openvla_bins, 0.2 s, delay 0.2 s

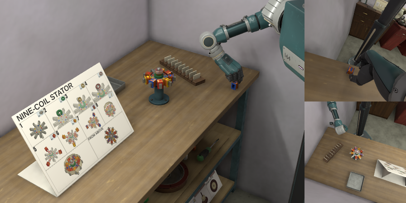R 363 -99 1960, 21 67 71, 74 37 -57, 20, tips 15 22 124, 15 72 125, 6 43 74, -10 40 66, -22 39 59. Base. Camera 1858, -1 -83 -55

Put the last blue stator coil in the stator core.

128 130 129 128 128 128 27 128 129 128 128 125 128 128 128 128 128 128 128 128 128 128 128 128 128
